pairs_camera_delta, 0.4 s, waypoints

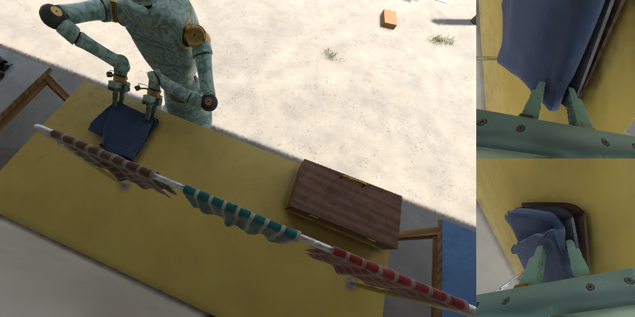R -664 -305 1191, -30 87 39, 23 -33 92, 34. L -478 -226 1173, -30 87 39, 23 -33 92, 33. Base. Camera 1073, 6 -40 -92

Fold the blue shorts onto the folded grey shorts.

R: position x=+4 y=-13 z=-2 rotation rx=+0.3 ry=+0.1 rz=+0.0 | L: position x=+5 y=-13 z=-3 rotation rx=+0.5 ry=+0.2 rz=-0.1 grip=+3 | base forward=+0 left=+0 turn_left=+0.0
